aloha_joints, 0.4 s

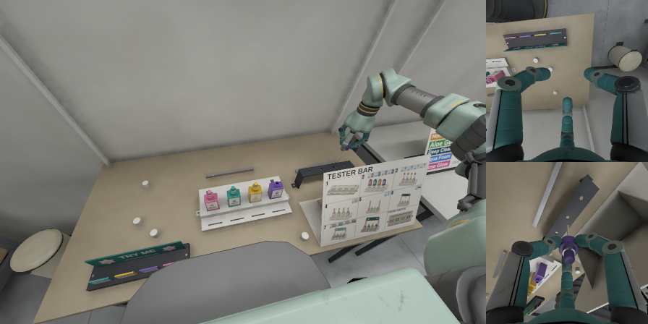R joints 91 63 -94 69 -121 104 -32, 518 -525 1057, 0 0 -100, -100 -10 0, 24, tips 0 -18 146, 19 11 146, -17 10 146. L joints 122 83 -96 114 -135 148 89, 334 459 1223, -1 0 -100, -42 91 0, 58, tips 0 37 147, 32 -18 146, -33 -18 147. Torso joints 485. Base. Head -12 48. Camera 102 -16 1520, 66 -14 -74, -21 -98 0
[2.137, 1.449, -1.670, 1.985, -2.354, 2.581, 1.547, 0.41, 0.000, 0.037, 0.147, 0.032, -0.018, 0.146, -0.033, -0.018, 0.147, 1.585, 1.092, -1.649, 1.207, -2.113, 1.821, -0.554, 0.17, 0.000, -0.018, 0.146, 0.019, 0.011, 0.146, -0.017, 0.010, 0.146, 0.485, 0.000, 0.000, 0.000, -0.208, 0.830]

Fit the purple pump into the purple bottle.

[2.138, 1.450, -1.670, 1.985, -2.354, 2.581, 1.546, 0.41, 0.000, 0.037, 0.146, 0.033, -0.017, 0.147, -0.033, -0.018, 0.146, 1.674, 1.100, -1.690, 1.369, -2.119, 1.883, -0.821, 0.06, 0.000, -0.006, 0.141, 0.004, 0.002, 0.139, -0.002, 0.002, 0.138, 0.485, 0.000, 0.000, 0.000, -0.207, 0.830]
